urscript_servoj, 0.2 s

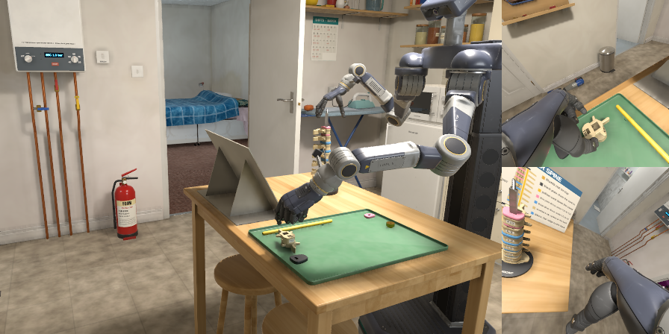R joints 101 60 -56 117 73 -95 0, 352 -421 1039, 0 0 -100, 100 0 0, 96, tips 15 -12 123, 21 106 124, 4 106 125, -13 107 122, -28 104 102. L joints 51 58 -63 47 72 -49 2, 650 379 833, 6 -40 -91, -97 -23 4, 32, tips 15 -14 125, 15 -79 125, 6 -44 74, -10 -40 66, -21 -39 60. Torso joints 582. Base. Camera 822 1497 1275, -5 -97 -25, -100 5 1
servoj([1.7607, 1.0463, -0.9704, 2.0460, 1.2676, -1.6513, 0.0041]) # right
rq_move(0) # right
set_thumb([0.015, -0.012, 0.123]) # right
set_index([0.021, 0.106, 0.124]) # right
set_middle([0.004, 0.106, 0.125]) # right
set_ring([-0.013, 0.107, 0.122]) # right
set_little([-0.028, 0.104, 0.102]) # right
servoj([0.8866, 1.0046, -1.1027, 0.8226, 1.2519, -0.8549, 0.0425]) # left
rq_move(170) # left
set_thumb([0.015, -0.014, 0.125]) # left
set_index([0.015, -0.079, 0.125]) # left
set_middle([0.006, -0.044, 0.074]) # left
set_ring([-0.010, -0.040, 0.066]) # left
set_little([-0.021, -0.039, 0.060]) # left
set_torso([0.582])
set_base([0.000, 0.000, 0.0000])

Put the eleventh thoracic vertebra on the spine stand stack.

servoj([0.8767, 0.9978, -1.0950, 0.7931, 1.2563, -0.8399, 0.0239]) # left
rq_move(169) # left
